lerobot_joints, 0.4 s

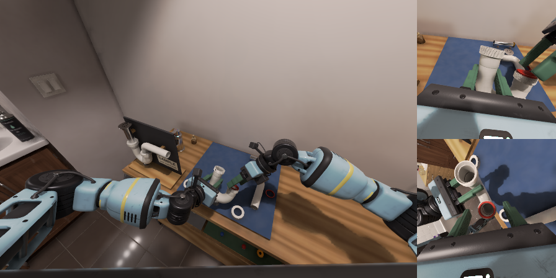R joints 61 47 -61 111 -91 68 23, 407 -113 978, -1 61 -79, 48 -69 -54, 72. L joints 76 27 -107 114 -13 -54 -91, 447 -36 949, 73 -57 -39, -63 -78 -4, 35. Torso joints 511. Base. Camera 107 -1 1447, 77 -1 -64, -1 -100 0
{"right_j1.pos": 60.7, "right_j2.pos": 46.7, "right_j3.pos": -60.6, "right_j4.pos": 110.6, "right_j5.pos": -91.3, "right_j6.pos": 67.7, "right_j7.pos": 23.4, "right_grip.pos": 65, "left_j1.pos": 75.7, "left_j2.pos": 26.6, "left_j3.pos": -106.6, "left_j4.pos": 113.7, "left_j5.pos": -13.4, "left_j6.pos": -53.8, "left_j7.pos": -90.5, "left_grip.pos": 32, "t1.pos": 511.1, "forward.pos": 0.0, "left.pos": 0.0, "turn_left.pos": 0.0}

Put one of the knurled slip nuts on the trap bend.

{"right_j1.pos": 66.0, "right_j2.pos": 47.4, "right_j3.pos": -63.6, "right_j4.pos": 114.6, "right_j5.pos": -95.8, "right_j6.pos": 76.8, "right_j7.pos": 19.4, "right_grip.pos": 65, "left_j1.pos": 75.4, "left_j2.pos": 26.8, "left_j3.pos": -107.1, "left_j4.pos": 112.3, "left_j5.pos": -18.8, "left_j6.pos": -54.0, "left_j7.pos": -91.5, "left_grip.pos": 22, "t1.pos": 511.2, "forward.pos": 0.0, "left.pos": -0.1, "turn_left.pos": 0.0}
